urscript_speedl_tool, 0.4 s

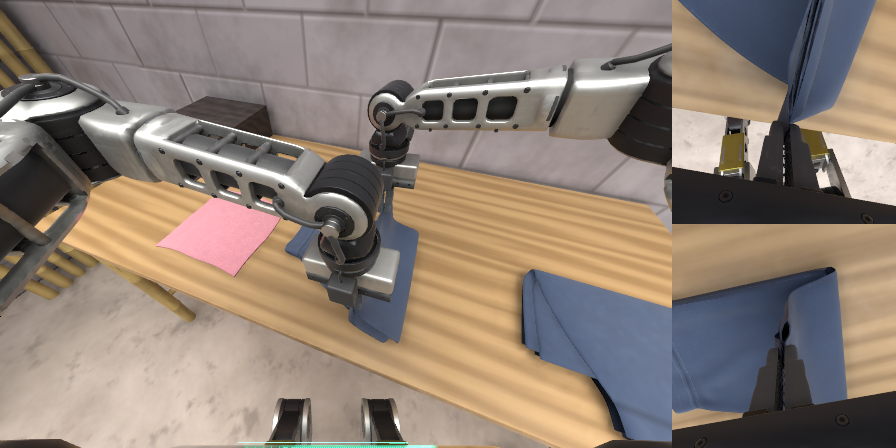R 107 346 363, 10 99 -4, 93 -10 -34, 4. L 29 344 148, 10 99 -3, 93 -10 -34, 4. Base. Head 0 48. Camera 1278, 0 74 67, 100 0 0

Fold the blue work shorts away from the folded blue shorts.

speedl(in_tool([0.000, -0.101, 0.074, -0.16, 0.00, 0.00]), a=5) # right
rq_move(254) # right
speedl(in_tool([0.001, -0.103, 0.076, -0.16, 0.00, 0.00]), a=5) # left
rq_move(254) # left
set_base([0.000, 0.000, 0.000])
set_head([0.00, 0.00])
